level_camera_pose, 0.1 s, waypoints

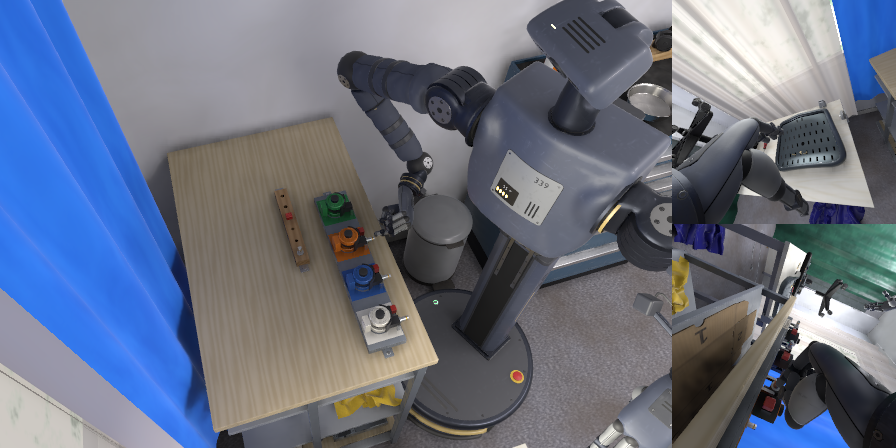R 111 1152 783, -86 31 -41, 43 0 -90, 0, tips 21 44 80, 17 50 125, 6 44 75, -10 40 66, -22 38 59. L 403 793 187, 0 100 0, 75 0 66, 96, tips 15 12 123, 21 -106 124, 4 -106 125, -13 -107 122, -28 -104 102. Base. Camera 1199, 0 82 57, 100 0 0
R528788446414531459543500410000t500500500i500500500m500500500r500500500l500500500 L601698297500600500575500566096t500500500i500500500m500500500r500500500l500500500 B500500500

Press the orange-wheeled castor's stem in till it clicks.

R524788449414532459543500410000i501495498m499499500 B499500500
